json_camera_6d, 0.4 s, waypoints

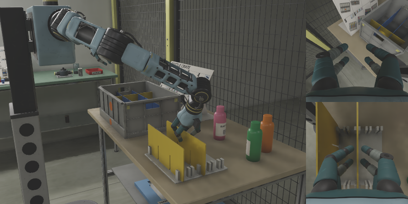R 111 120 1117, -20 72 67, 90 -13 42, 15, tips 19 -14 131, 19 17 131, -19 16 131, -19 -17 131. L -274 -257 1856, 74 67 -7, -32 26 -91, 40, tips 19 28 131, 19 -28 131, -19 -28 131, -19 28 131. Base. Camera 525, -2 -96 -27
{"right": {"position": [0.111, 0.120, 1.117], "rotation": [-0.388, -0.685, 0.616, 0.899, -0.135, 0.416], "gripper": 0.015, "thumb": [0.019, -0.014, 0.131], "index": [0.019, 0.017, 0.131], "middle": [-0.019, 0.016, 0.131], "ring": [-0.019, -0.017, 0.131]}, "left": {"position": [-0.274, -0.257, 1.856], "rotation": [0.592, -0.692, -0.412, -0.323, 0.265, -0.909], "gripper": 0.040, "thumb": [0.019, 0.028, 0.131], "index": [0.019, -0.028, 0.131], "middle": [-0.019, -0.028, 0.131], "ring": [-0.019, 0.028, 0.131]}, "base": [0.000, 0.000, 0.000]}

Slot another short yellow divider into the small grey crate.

{"right": {"position": [0.111, 0.120, 1.117], "rotation": [-0.388, -0.685, 0.616, 0.899, -0.135, 0.416], "gripper": 0.002, "thumb": [0.019, -0.006, 0.131], "index": [0.019, 0.011, 0.131], "middle": [-0.019, 0.008, 0.131], "ring": [-0.019, -0.011, 0.131]}, "left": {"position": [-0.274, -0.257, 1.855], "rotation": [0.592, -0.693, -0.411, -0.323, 0.264, -0.909], "gripper": 0.040, "thumb": [0.019, 0.029, 0.130], "index": [0.019, -0.028, 0.131], "middle": [-0.019, -0.028, 0.130], "ring": [-0.019, 0.028, 0.131]}, "base": [0.000, 0.000, 0.000]}
